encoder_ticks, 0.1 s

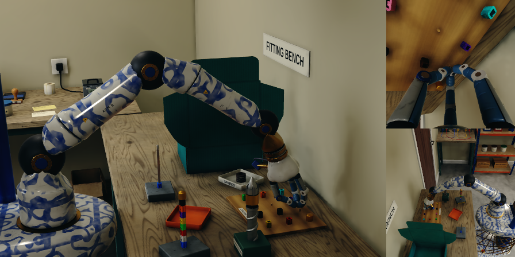R joints -1 48 -7 77 15 34 -18, 717 -19 890, 38 3 -92, 92 8 38, 8, tips 0 -8 147, 12 6 148, -12 6 148. Torso joints 517. Base. Camera 179 -1391 1554, 18 94 -30, 98 -19 -3
2031,2596,1968,2919,2213,2433,1848,8,0,-8,147,12,6,148,-12,6,148,517,0,0,2048

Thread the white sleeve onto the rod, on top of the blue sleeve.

2013,2541,1954,2946,2204,2461,1870,0,0,-8,147,9,5,146,-9,5,146,518,0,0,2048
